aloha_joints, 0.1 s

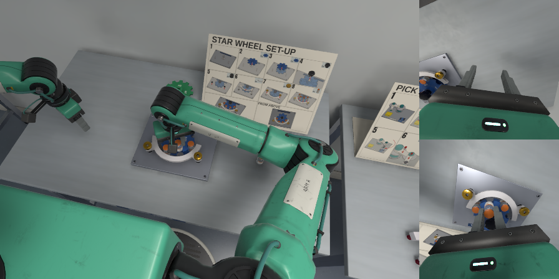R joints 58 23 -79 110 -119 97 55, 459 -24 110, 0 -1 -100, -47 88 -1, 21. L joints 84 65 -105 125 -104 75 35, 446 300 147, 0 0 -100, 46 89 0, 60. Torso joints 771. Base. Camera 116 -201 825, 46 10 -88, 22 -98 1
[1.472, 1.126, -1.829, 2.174, -1.817, 1.313, 0.613, 0.54, 1.009, 0.401, -1.386, 1.924, -2.080, 1.698, 0.954, 0.19, 0.771, 0.000, 0.000, 0.000]

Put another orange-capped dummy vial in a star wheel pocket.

[1.470, 1.128, -1.829, 2.174, -1.819, 1.312, 0.612, 0.54, 0.991, 0.390, -1.402, 1.907, -2.106, 1.678, 0.959, 0.00, 0.771, 0.000, 0.000, 0.001]
